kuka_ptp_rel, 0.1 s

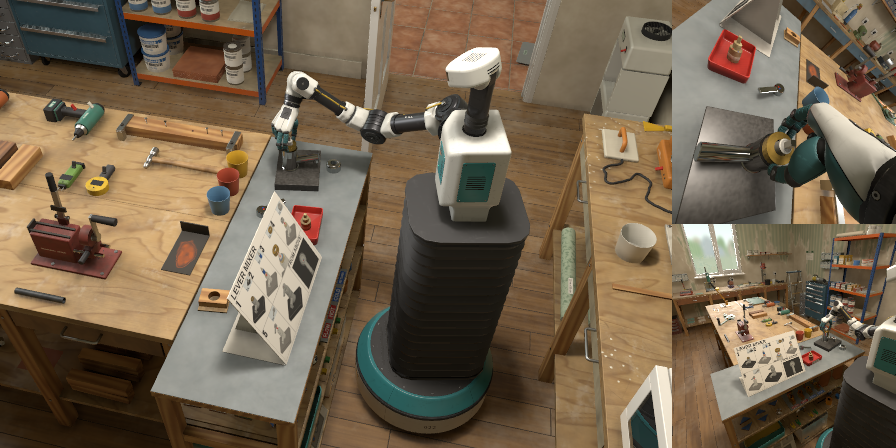R joints 47 31 76 61 -106 -55, 552 -359 136, -1 0 -100, 46 89 -1, 47, tips 15 15 124, 24 77 125, 6 78 125, -10 40 66, -22 39 60. Torso joints 371. Base. Camera 439 1469 1607, -3 -70 -72, -100 1 2

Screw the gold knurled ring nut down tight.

PTP_REL {A1 -1.28, A2 0.42, A3 2.06, A4 -0.39, A5 1.37, A6 3.01}
GRIP(45.8)
SET_thumb({thumb_x 0.1, thumb_y -3.9, thumb_z 0.0})
SET_index({index_x 0.0, index_y 1.5, index_z 0.0})
SET_middle({middle_x 0.0, middle_y 1.5, middle_z 0.0})
